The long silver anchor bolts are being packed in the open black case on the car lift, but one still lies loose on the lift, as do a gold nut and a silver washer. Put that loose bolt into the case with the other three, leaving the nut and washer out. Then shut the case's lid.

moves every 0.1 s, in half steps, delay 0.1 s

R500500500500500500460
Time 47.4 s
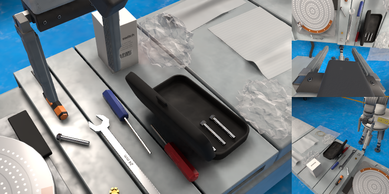C549 R479581321500600500581500558080e530478265

R496512506500498500460
R490530514500492500460
R484554527500486500472
R477572538501480502500
R473586543501476502500
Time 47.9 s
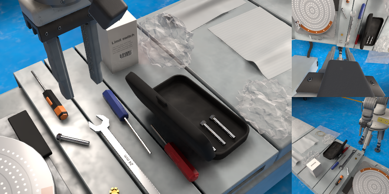C549 R477589325500600500577500564034e528481268

R470590547501476502500
R468592547503476501500
R470594548503476501500
R470592547503476501500
R470592547501476502500
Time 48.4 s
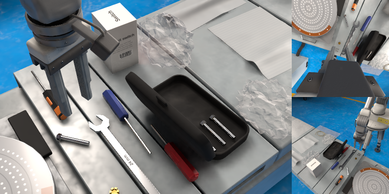C549 R470609335499600500564500577034e518496284

R468592547501474502500
R470592548501474504500
R470592547503476503500
R470594547503476501500
R470592547503476501500
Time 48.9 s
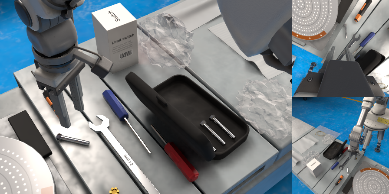C549 R462635348498600501544500590034e511518297

R470590547501476502500
R475576538501480502500
R479562531503484501500
R488536519503490503500
R493518509
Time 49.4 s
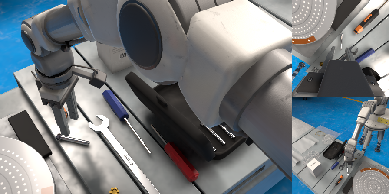C549 R456654358497600501527500596034e507545303

hold
hold
hold
hold
R500502500
R500520500
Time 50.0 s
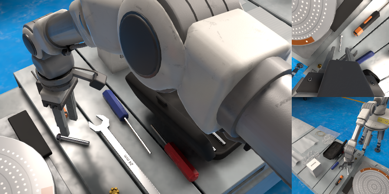C549 R455656359496600501526500597034e507548304

R498540501
R497556499
R497560499
R500550500
R500536500
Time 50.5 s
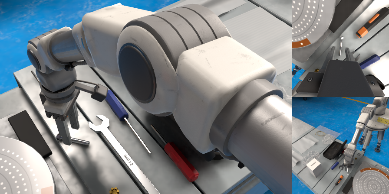C549 R455665359496600501526500597034e506558304

hold
R500508500
hold
hold
hold
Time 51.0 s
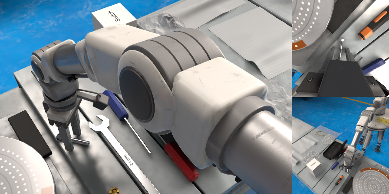C549 R455670359496600501526500597034e506563303

R500498500500500500466
hold
hold
hold
hold
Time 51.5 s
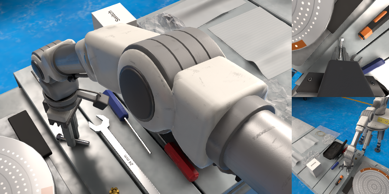C549 R455670359496600501526500597011e506562303

hold
R503488501
R508466504
R517434507500504500500
R524408509499506498500
R532392512499508498500
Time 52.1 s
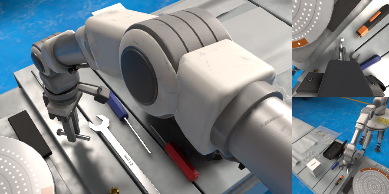C549 R456666359496600501526500597011e507555304

R536388513499508498500
R543392515498510501500
R555398519498514501500
R571414526498520501500
R587428531499524498500
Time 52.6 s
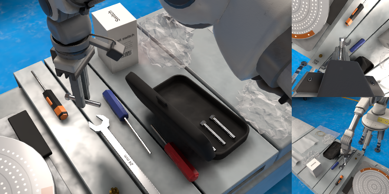C549 R465639362496600501534500594011e515530304

R597450536499528498500
R604470538500532500500
R609490540500532500500
R611506540500532500500
R607524539500530500500
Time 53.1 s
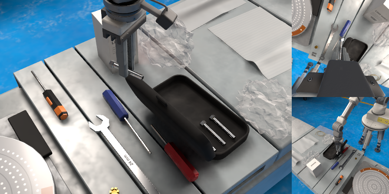C549 R491626372497600502557500582011e528518306

R600546537499528498500
R590568532499524498500
R573584527500518500500
R558596520502512499500
R541602515502508499500
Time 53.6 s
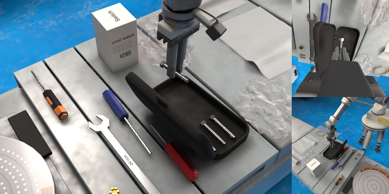C549 R514636380498600502573500568011e538525313

R529590511
R520568508500502500500
R510538505
R503518501
hold
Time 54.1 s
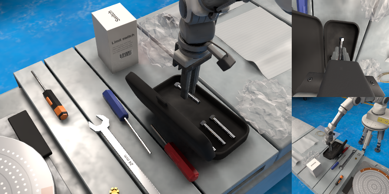C549 R522658383498600502577500564011e540540318

hold
hold
R499514498
R499530498
R499542498
